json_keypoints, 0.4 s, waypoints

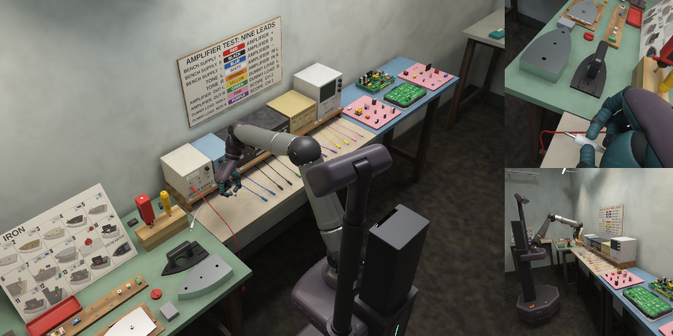R 534 70 946, -30 -4 -95, 7 100 -6, 0, tips 18 35 106, 19 56 107, 7 44 66, -10 42 59, -21 41 54. Base. Camera -466 764 2113, 59 -47 -65, -66 -75 -6
{"arm": {"points": [570.6, 75.0, 1060.2, 533.6, 60.3, 946.6, 535.0, 80.2, 945.3], "thumb": [17.7, 35.0, 105.9], "index": [18.7, 55.9, 107.4], "middle": [6.6, 43.8, 65.8], "ring": [-9.6, 42.0, 59.2], "little": [-21.3, 41.1, 53.5]}, "base": [0.0, 0.0, 0.000]}

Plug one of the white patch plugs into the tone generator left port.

{"arm": {"points": [541.2, 97.8, 1193.5, 504.8, 97.1, 1078.7, 515.0, 114.4, 1077.1], "thumb": [17.8, 36.5, 105.4], "index": [18.8, 53.2, 105.9], "middle": [6.5, 43.8, 65.7], "ring": [-9.6, 42.2, 59.1], "little": [-20.6, 40.8, 52.9]}}
